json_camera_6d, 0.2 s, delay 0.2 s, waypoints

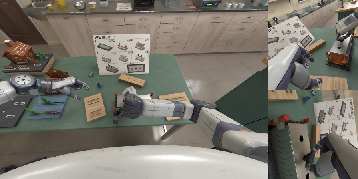R -4 54 611, 40 24 89, -61 -65 45, 15, tips 17 27 124, 16 67 126, 7 45 63, -10 43 56, -22 42 51. L -279 19 555, 46 58 67, -63 75 -21, 32, tips 15 -15 124, 15 -79 126, 7 -44 74, -10 -40 66, -22 -39 59. Base. Head -3 55. Camera 646, 0 -57 -82
{"right": {"position": [-0.004, 0.054, 0.611], "rotation": [-0.684, 0.721, 0.111, -0.612, -0.650, 0.450], "gripper": 0.015, "thumb": [0.017, 0.027, 0.124], "index": [0.016, 0.067, 0.126], "middle": [0.007, 0.045, 0.063], "ring": [-0.010, 0.043, 0.056], "little": [-0.022, 0.042, 0.051]}, "left": {"position": [-0.279, 0.019, 0.555], "rotation": [0.622, 0.332, -0.709, -0.633, 0.747, -0.205], "gripper": 0.032, "thumb": [0.015, -0.015, 0.124], "index": [0.015, -0.079, 0.126], "middle": [0.007, -0.044, 0.074], "ring": [-0.010, -0.040, 0.066], "little": [-0.022, -0.039, 0.059]}, "base": [0.000, 0.000, 0.000], "head": [-0.051, 0.961]}

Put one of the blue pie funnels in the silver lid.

{"right": {"position": [0.044, 0.022, 0.583], "rotation": [-0.685, 0.720, 0.111, -0.612, -0.651, 0.449], "gripper": 0.038, "thumb": [0.016, 0.011, 0.124], "index": [0.016, 0.083, 0.126], "middle": [0.007, 0.044, 0.069], "ring": [-0.010, 0.042, 0.061], "little": [-0.022, 0.041, 0.054]}, "left": {"position": [-0.278, 0.000, 0.608], "rotation": [0.795, 0.112, -0.596, -0.390, 0.848, -0.360], "gripper": 0.032, "thumb": [0.015, -0.014, 0.124], "index": [0.015, -0.079, 0.126], "middle": [0.007, -0.044, 0.074], "ring": [-0.010, -0.040, 0.065], "little": [-0.022, -0.039, 0.060]}, "base": [0.000, -0.001, 0.000], "head": [-0.052, 0.961]}
